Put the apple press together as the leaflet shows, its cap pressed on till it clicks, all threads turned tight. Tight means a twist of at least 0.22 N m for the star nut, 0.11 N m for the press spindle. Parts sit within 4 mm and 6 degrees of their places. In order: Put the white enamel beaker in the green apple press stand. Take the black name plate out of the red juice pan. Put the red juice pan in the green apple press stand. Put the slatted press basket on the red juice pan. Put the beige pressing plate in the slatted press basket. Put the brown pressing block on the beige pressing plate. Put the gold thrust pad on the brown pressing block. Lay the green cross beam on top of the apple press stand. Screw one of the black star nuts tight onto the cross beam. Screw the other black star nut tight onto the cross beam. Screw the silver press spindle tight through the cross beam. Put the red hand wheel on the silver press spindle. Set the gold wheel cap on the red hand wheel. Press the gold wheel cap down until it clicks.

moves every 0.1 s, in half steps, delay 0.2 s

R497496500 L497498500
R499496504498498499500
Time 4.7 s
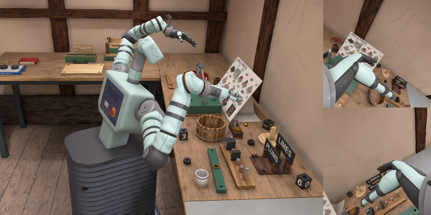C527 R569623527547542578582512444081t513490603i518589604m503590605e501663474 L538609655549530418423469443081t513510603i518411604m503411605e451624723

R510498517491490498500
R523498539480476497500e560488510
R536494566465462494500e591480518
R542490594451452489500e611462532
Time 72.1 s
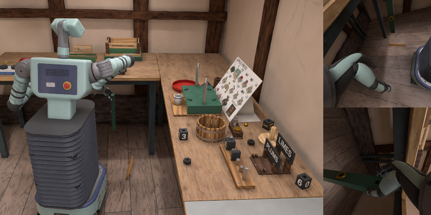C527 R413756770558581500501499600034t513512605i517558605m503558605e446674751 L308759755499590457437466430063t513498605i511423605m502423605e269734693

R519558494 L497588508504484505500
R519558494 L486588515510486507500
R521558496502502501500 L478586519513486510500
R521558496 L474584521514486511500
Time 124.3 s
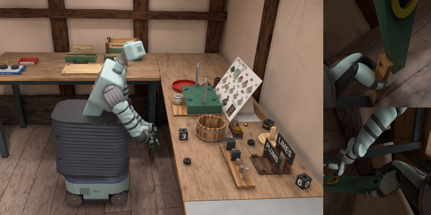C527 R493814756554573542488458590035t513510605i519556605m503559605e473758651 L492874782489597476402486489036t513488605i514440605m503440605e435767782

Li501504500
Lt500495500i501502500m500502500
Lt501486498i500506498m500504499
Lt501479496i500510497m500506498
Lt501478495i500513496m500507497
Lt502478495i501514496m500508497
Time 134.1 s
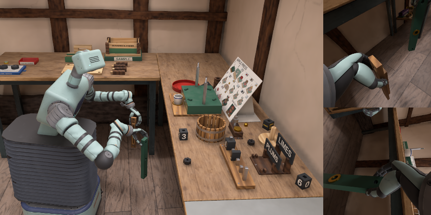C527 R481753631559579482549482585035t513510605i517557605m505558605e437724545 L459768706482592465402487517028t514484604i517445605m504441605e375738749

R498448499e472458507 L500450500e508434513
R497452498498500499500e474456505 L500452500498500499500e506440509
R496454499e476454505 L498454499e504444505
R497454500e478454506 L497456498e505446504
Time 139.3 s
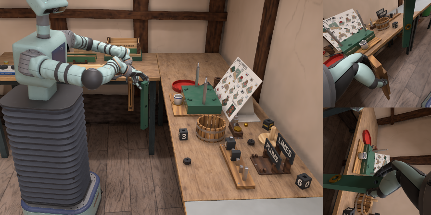C527 R480664638556580477556483581035t512510605i516557605m503558605e428624556 L454692709480591462404490526028t514484604i517445605m505441605e375648765

R508438496498524499500e507464528 L488450506498506499500
R509450494498524499500e505472526 L488450506496506499500
R509456492500524500500e504474528 L488450506
R509458492500526500500e504478528 L486450505498504499500
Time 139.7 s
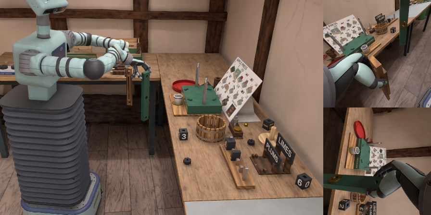C527 R483650637551580467570484569035t512510605i516557605m503558605e430614562 L452680711479590461405491530028t514484604i517445605m505441605e372639768

R509460492498526499500e503478530 L486450505498506499500
R510462490498524499500e501474528 L488450506497504500500
R510460490500524497500 L488450506496504499500
R508462489498526499500 L486452505
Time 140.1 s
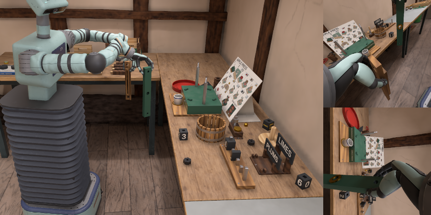C527 R486642635543580458582484555035t512510605i516557605m503558605e431608568 L450670713478589460406492533028t514484604i517445605m505441605e370632770

R509460492500526500500 L486450505498504499500
R509460492500524500500 L486448505497506500500
R510462490498524499500 L488450506497506500500
R510462490500524497500 L488450506498504499500t499480495
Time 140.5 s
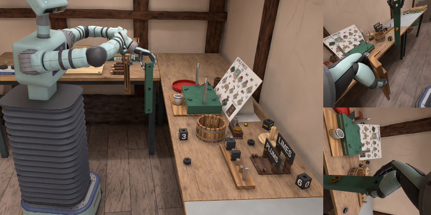C527 R488636633535580451591484539035t512510605i516557605m503558605e431604572 L448661714478589459407493536028t514484604i517445605m505441605e369628771

R510460490501524498500 L486450505497504498500
R508462489500524500500 L486454505496504499500
R506468492498520499500 L488460503497504500500
R504476495498514499500 L490470503
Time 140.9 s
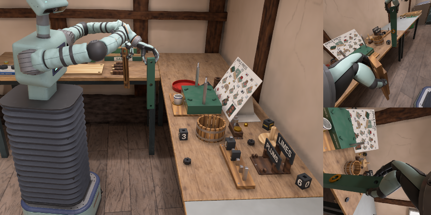C527 R491628631524580444597484520035t512510605i516557605m503558605e430599581 L445649716477588457408495539028t513484604i517445605m505441605e367623771

R500486497 L494482501500502500500
hold
R495492496
hold
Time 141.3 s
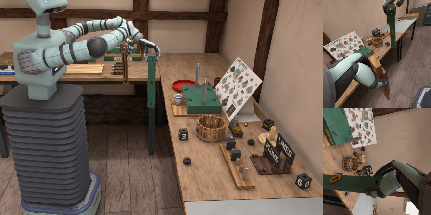C527 R492626630521579442598484513035t512510605i516557605m503558605e429598584 L445646717476587457409495541028t513484604i517445605m505441605e367622771

hold
hold
R492492497 L492496497
hold
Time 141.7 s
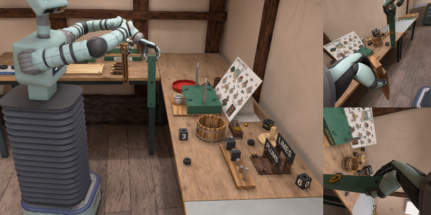C527 R492626630521579443598484514035t512510605i516557605m503558605e429598583 L445646717476587457409495541028t513484604i517445605m505441605e367622771

hold
L494494498
B503499499
R494494498 L496496499 B510495498
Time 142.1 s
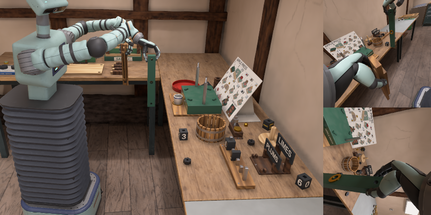C527 R492626630521579443598484514035t512510605i516557605m503558605e429598583 L444646716476587457409495541028t513484604i517445605m505441605e366622771

B519491497
B528486495
B537482494
B545479493
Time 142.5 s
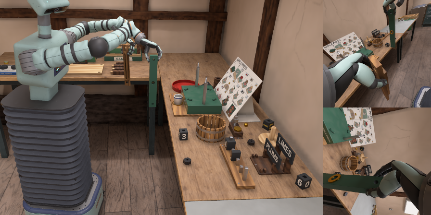C527 R498625625521579442598484513035t512510605i516557605m503558605e436598578 L451646712476587457409495542028t513484604i517445605m505441605e376621767

Lt501480495 B550476491
B554473490
B557472490
B559471490
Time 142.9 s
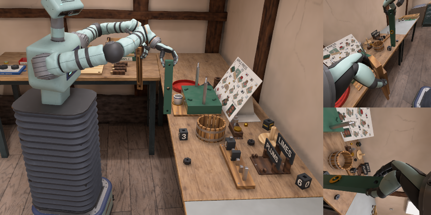C527 R520626608519579442598484510035t512510605i516557605m503558605e456598563 L476646697474587458410495544028t513484604i517445605m505441605e400622754

B558472490
B556473490
B553474490
R492490501 B548476491
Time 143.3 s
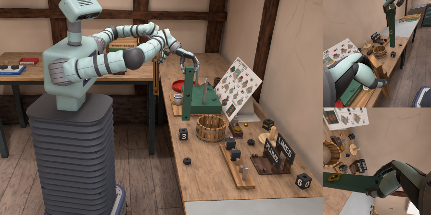C527 R541626590517579441598484507035t512510605i516557605m503558605e473598550 L499646680473587459412495546028t513484604i517445605m505441605e421622742

B542480493
B534484494
B526488496
B517492497
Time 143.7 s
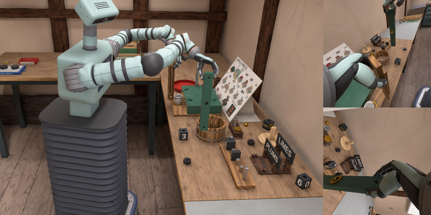C527 R560626574516579441599484505035t512510605i516557605m503558605e491597535 L520646665472587460413495549028t513484604i517445605m505441605e445622728

hold
hold
hold
hold
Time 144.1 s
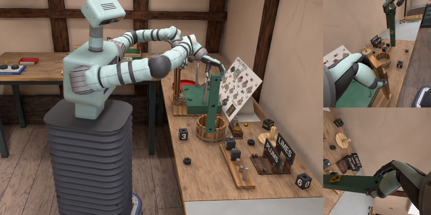C527 R565626570515579441599484504035t512510605i516557605m503558605e498597529 L526646661472587460413495549028t513484604i517445605m505441605e453622723

hold
hold
hold
hold
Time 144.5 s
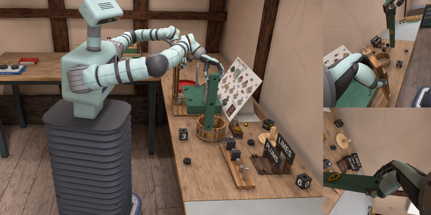C527 R565626570515579441599484504035t512510605i516557605m503558605e498598529 L526646661472587460413495549028t513484604i517445605m505441605e454622723

hold
hold
R499510502
R503528502503500500500
